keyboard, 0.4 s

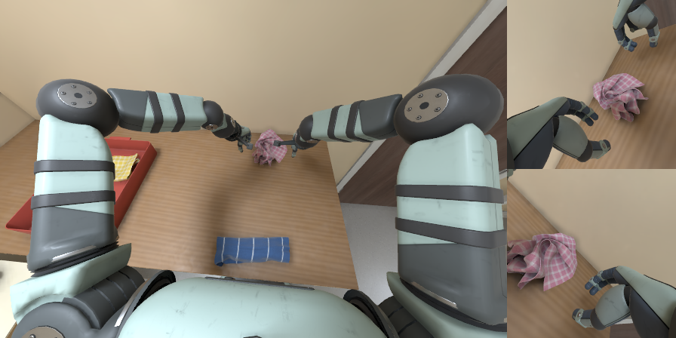R 165 524 455, -1 100 0, 23 0 97, 34, tips 13 16 105, 20 62 105, 5 63 105, -8 34 55. L -37 503 462, 1 100 0, -39 0 -92, 35, tips 13 -15 104, 20 -63 105, 5 -63 105, -8 -34 55. Base. Head 5 55. Camera 637, 0 82 57, 100 0 0

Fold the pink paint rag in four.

R> a16 f25 w28 e6 x8 thumb 0 4 0 index 0 -2 0 middle 0 -2 0 ring -1 0 0 L> x1
